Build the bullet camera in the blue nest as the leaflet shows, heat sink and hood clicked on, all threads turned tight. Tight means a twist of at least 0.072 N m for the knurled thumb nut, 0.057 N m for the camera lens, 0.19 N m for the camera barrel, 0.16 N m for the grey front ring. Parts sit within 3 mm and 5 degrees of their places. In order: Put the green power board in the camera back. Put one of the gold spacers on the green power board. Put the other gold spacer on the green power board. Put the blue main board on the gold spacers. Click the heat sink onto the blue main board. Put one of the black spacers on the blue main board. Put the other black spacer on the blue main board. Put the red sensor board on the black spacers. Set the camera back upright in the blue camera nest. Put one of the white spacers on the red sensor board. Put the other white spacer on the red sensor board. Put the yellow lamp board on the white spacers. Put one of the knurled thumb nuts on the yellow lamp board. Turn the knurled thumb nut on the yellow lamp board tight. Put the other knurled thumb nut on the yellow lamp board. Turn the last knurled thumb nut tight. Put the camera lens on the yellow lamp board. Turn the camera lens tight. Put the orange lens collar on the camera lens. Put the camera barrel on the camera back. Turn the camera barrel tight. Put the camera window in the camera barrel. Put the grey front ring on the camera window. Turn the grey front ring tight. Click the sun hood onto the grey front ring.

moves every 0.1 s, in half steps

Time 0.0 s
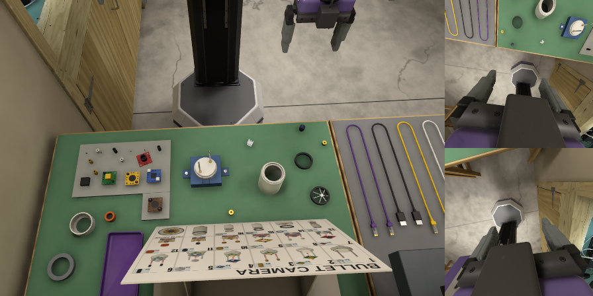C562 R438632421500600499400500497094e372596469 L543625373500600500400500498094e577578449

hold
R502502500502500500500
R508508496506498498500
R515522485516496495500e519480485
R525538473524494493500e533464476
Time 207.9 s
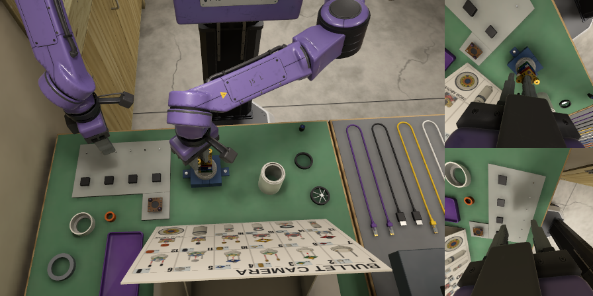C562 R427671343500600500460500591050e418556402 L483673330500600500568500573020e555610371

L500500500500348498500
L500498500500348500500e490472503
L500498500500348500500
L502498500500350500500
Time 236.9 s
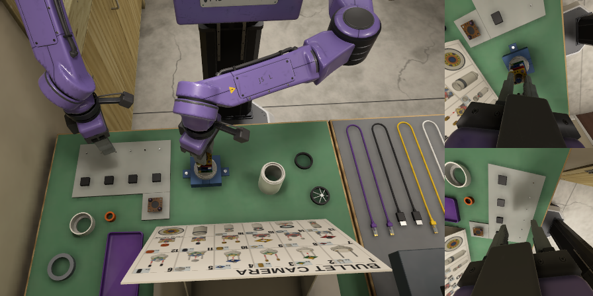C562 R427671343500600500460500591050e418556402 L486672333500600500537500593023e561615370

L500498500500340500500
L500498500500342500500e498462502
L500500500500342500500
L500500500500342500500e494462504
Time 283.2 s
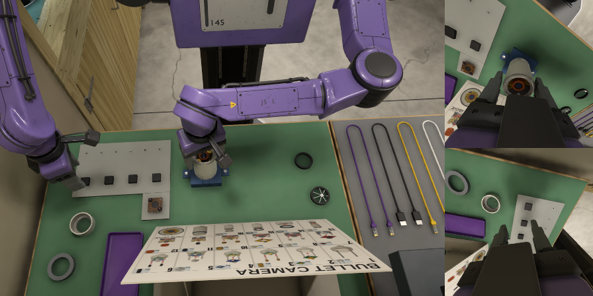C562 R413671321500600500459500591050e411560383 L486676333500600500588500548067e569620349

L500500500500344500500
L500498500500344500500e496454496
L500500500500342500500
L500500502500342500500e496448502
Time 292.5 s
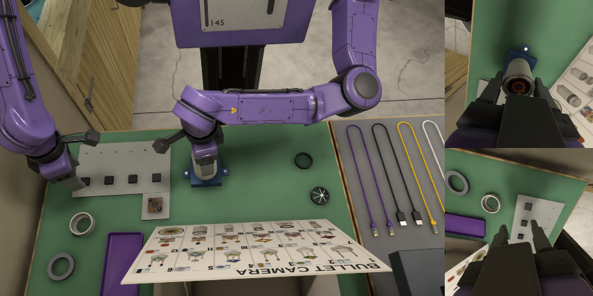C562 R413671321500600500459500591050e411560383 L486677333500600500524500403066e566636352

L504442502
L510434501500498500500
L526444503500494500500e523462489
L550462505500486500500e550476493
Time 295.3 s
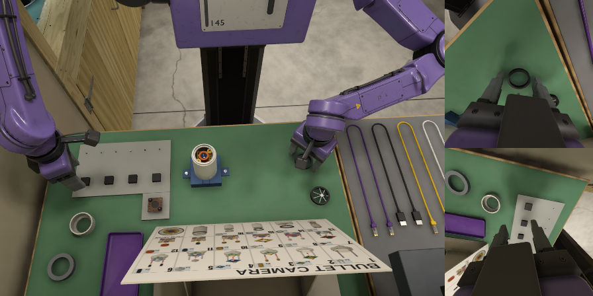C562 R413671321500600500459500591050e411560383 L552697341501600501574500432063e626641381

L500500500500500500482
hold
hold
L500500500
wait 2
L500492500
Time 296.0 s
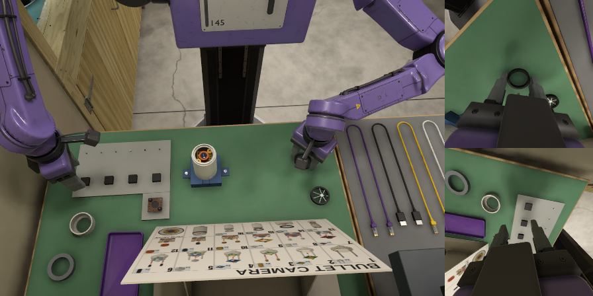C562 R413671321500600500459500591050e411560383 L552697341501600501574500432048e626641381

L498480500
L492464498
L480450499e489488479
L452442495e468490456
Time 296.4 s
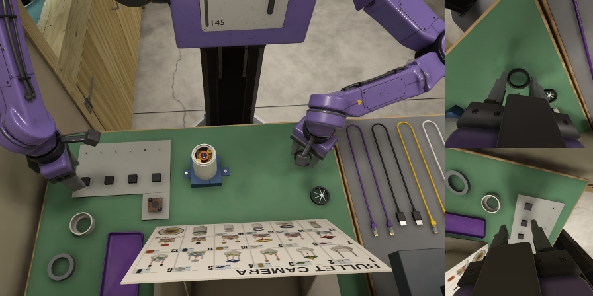C562 R413671321500600500459500591050e411560383 L551692341500600501574500432048e625639380

L421438492500502500500e447490435
L393436488e421482412
L375432486e401472403
L365430485e393464405
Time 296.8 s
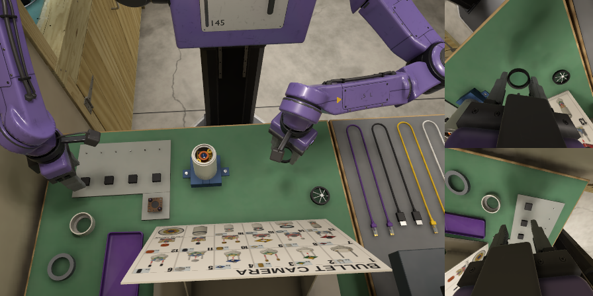C562 R413671321500600500459500591050e411560383 L534681339501600501573500432048e615637368

L363426485e381456412
L363426485e374448422
L361428487500502500500e370444435
L361438485e367450449
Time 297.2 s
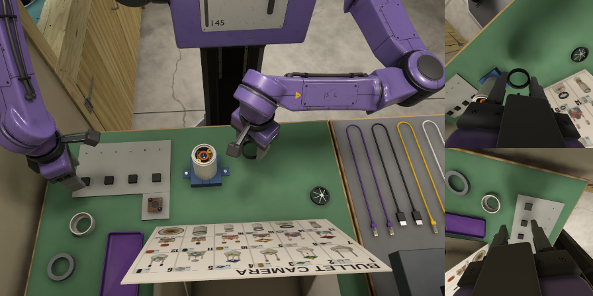C562 R413671321500600500459500591050e411560383 L515670337501600501573500432048e595629354

L359450487e364460463
L369468487e375478479
L385484488
L415500490
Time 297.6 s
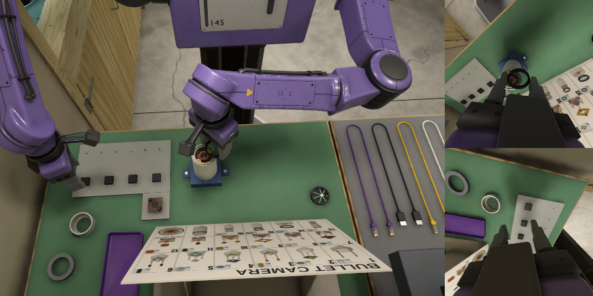C562 R413671321500600500459500591050e411559383 L491664334502600501573500431048e574623349

L446510495
L474512497
L490510499
hold
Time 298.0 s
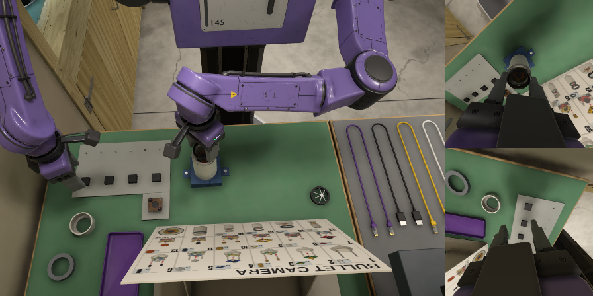C562 R413671321500600500459500591050e411560383 L486665334501600501573500431048e567623349

hold
hold
hold
L502502498506502496500
L502502498510502491500
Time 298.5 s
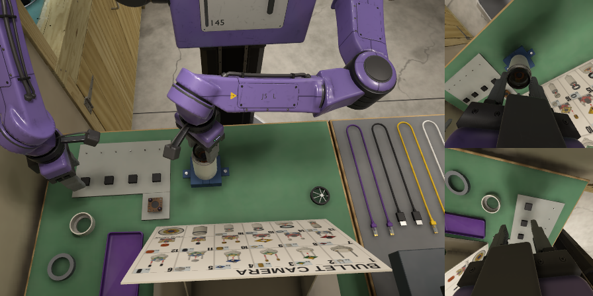C562 R413671321500600500459500591050e411560383 L486666334502600502572500431048e567623349

L502506498513500487500
L500506500513500487500
L500508500509500489500
L500508500
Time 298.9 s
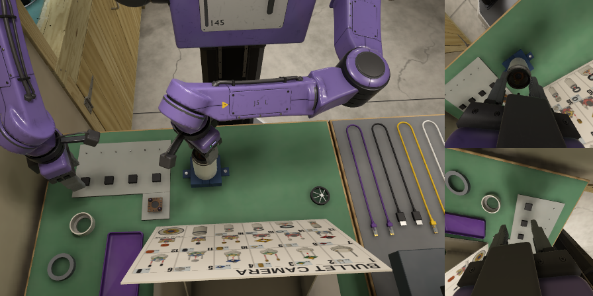C562 R413671321500600500459500591050e411560383 L486667333509599509572500431048e563621349

L500506498
L500506498
L500504498494500506500
L500504500489500511500
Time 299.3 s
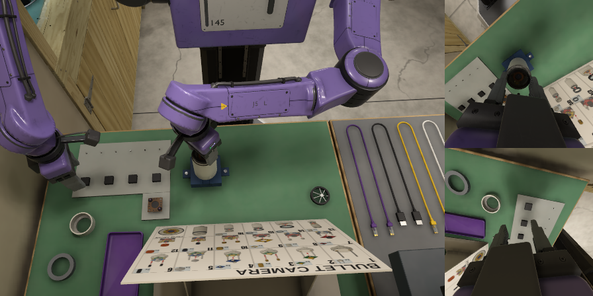C562 R413671321500600500459500591050e411559383 L486667333509599509572500431048e562621349

L500508500487500515500e530528500
L500508502487500515500e528532503
hold
hold
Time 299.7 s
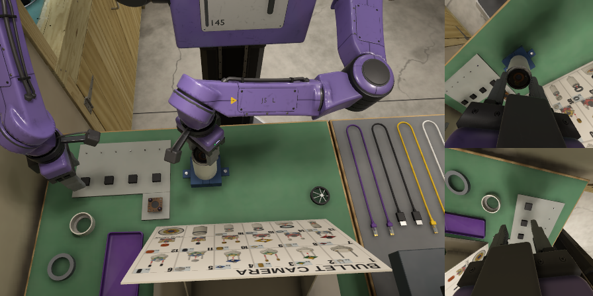C562 R413671321500600500459500591050e410559383 L486669333501600501572500431048e567626350

hold
hold
R487512477500504500523 L500500500500500500510
R471524451500510500500 L502498500500500500508
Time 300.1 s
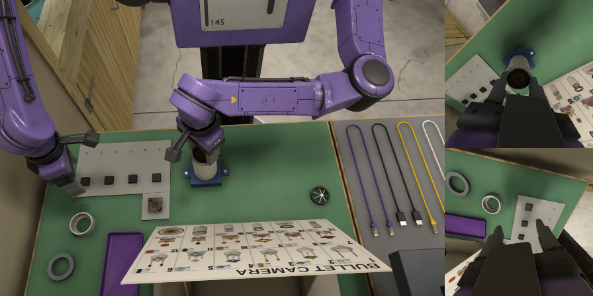C562 R413671320500600500459500591071e410560383 L486669333501600501572500431048e567626350

R455542414500516500500 L506484498500496500500
R448556387500518500500 L516472497500488500500
R453564364500516500500 L538470496500462500500
R464566356e511620395 L564478495500434500500e566466497
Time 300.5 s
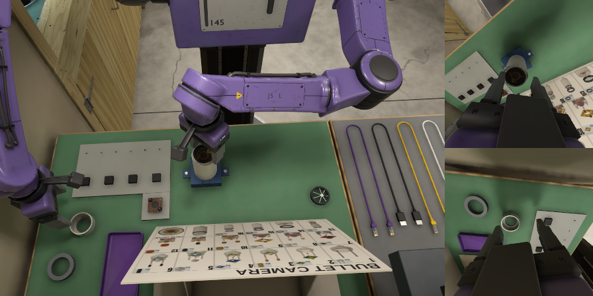C562 R404680301500600501469499595073e410571369 L489665333501600501579500439056e569623349

R482564355e523632401 L596490493500402500500e596466501
R493560360e533638410 L618500492500382500500e617466508
R500552384 L632506491500368500500e631464521
R503540410 L636510491500362500500e630462531
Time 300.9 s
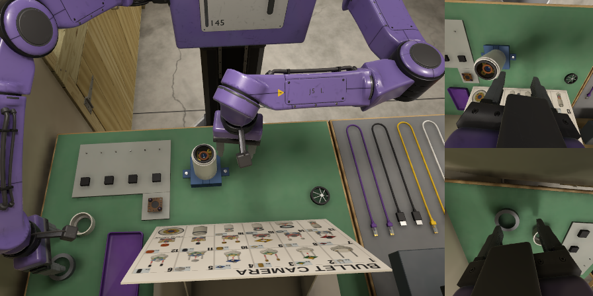C562 R403689280500600501470499595073e415593354 L508665331500600500600500499056e587618350

R503524446 L638512493502360500500e626466541
L638512493502360500500e621470550
L640512493502360500500e613472558
L640514493502360498500e610472566
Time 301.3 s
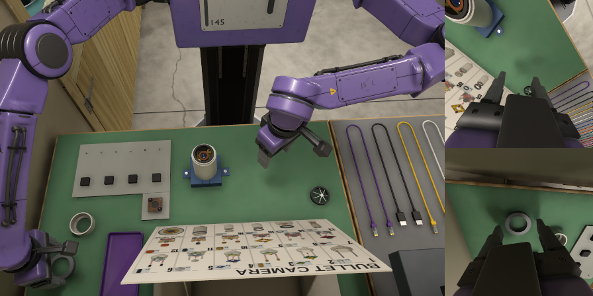C562 R403691275500600500470500595073e418602350 L529667330499600500572501569056e607613357

L640516491502360498500e600476571
L638516491502360498500e592482575
R500500500 L634514491500364498500e580484576
L624512494500374498500e570486574
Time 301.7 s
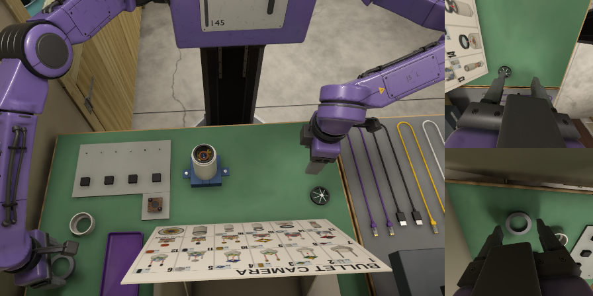C562 R403692275500600500470500595073e418602350 L549669329499600500512500599056e622609369

L602510495500396498500e555492563
L578506496500422500500
L546504496500452500500
hold
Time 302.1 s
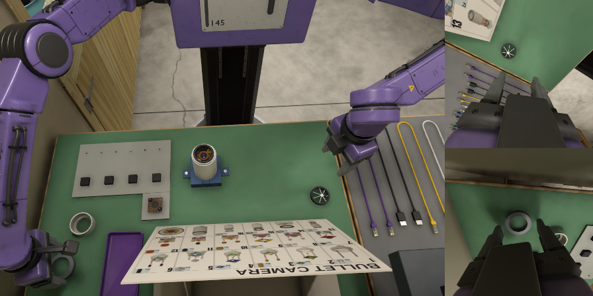C562 R403691275500600500470500595073e418602350 L564670328499600500461500592056e630608379

L508502500
L502500500
hold
hold
R502518500
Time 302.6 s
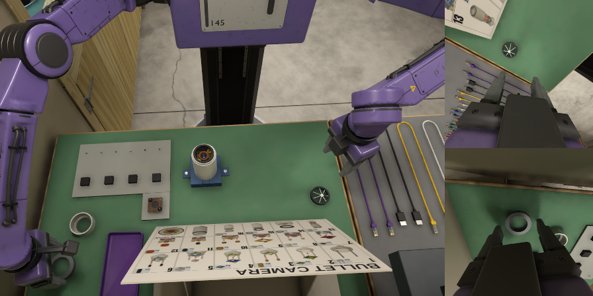C562 R403692275500600500470500595073e418602350 L564671328500600500460500592056e630608379

R502534498
R500538498
R500526498
R500514500
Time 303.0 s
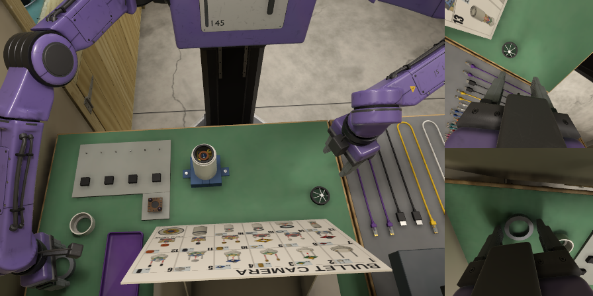C562 R403697275500600500470500595073e419606349 L564671328500600500460500592056e630608379

hold
hold
hold
R498500500500500500482
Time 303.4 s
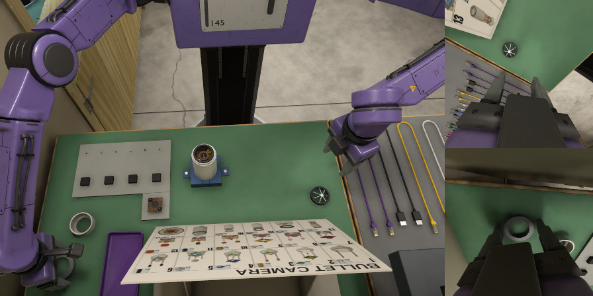C562 R403697275500600500470500595073e419606349 L564670328500600500460500592056e630608379

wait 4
R500500500500500500495
hold
hold
R502490500
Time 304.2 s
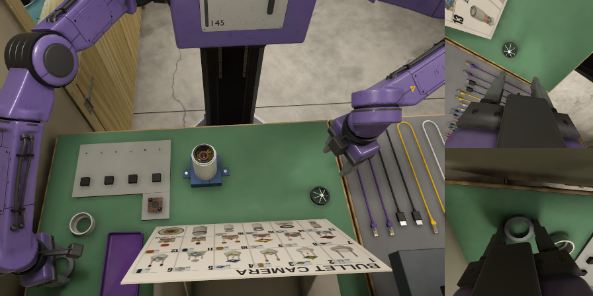C562 R403697275500600500470500595059e419606349 L564671328500600500460500592056e630608379

R500480502
R501464510
R499452524
R499448552
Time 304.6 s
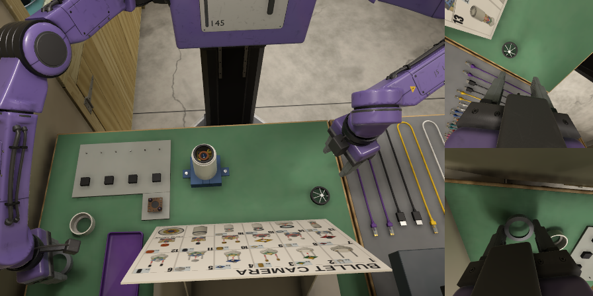C562 R403693276500600500470500595059e418601350 L564671328500600500460500592056e630608379

R498450584
R504454616
R513458634500496500500e460380584
R531462627502474500500e468398584
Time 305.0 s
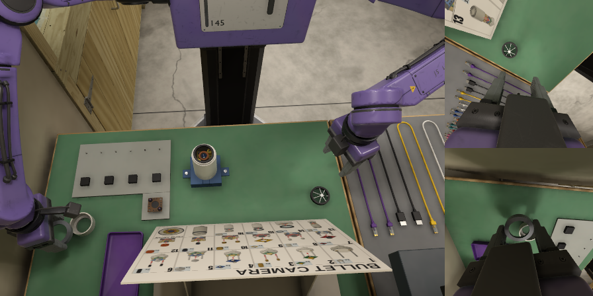C562 R404684294500600499468501595059e412582360 L564671328500600500460500592056e630608379

R552464607502446500500e474422575
R576466584502412500500e481444561
R596468565502386500500e483460551
R609468554502370500500e486474539
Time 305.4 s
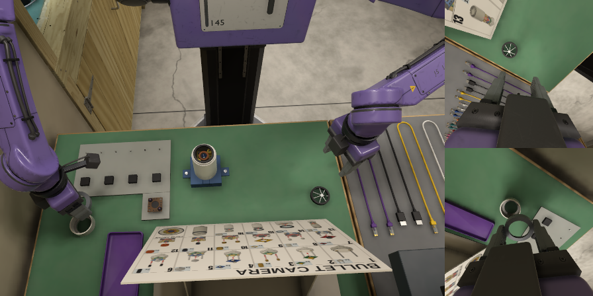C562 R413680307500600499435501576059e408571372 L564670328500600500460500592056e630608379

R617468548502362500500e488484531
R621466546502362500500e489490523
R620466544502362500500e489496515
R620466544500362500500e490500509
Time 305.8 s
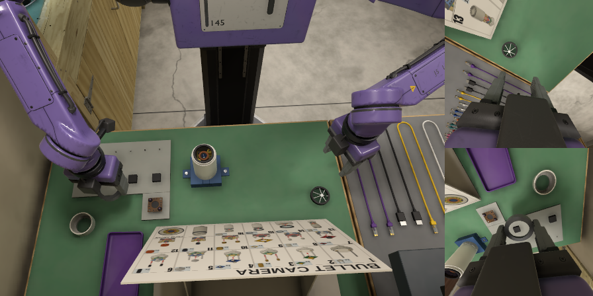C562 R435674315500600500400500500059e406568376 L564670328500600500460500592056e630608379

R620466542500362500500e494504500
R622468542500364500500e500506492
R622468544502364500500e507508484
R622468544502364500500e513508479
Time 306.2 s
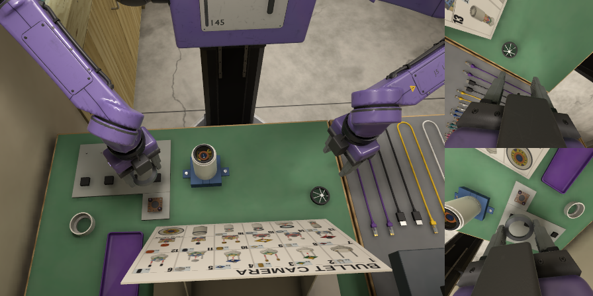C562 R454668322499600500428499430059e406569375 L564671328500600500460500592056e630608379

R620468544502362500500e519510473
R620472544500362498500e526512465
R618480544500366498500e532514458
R610490540500376498500e538516454
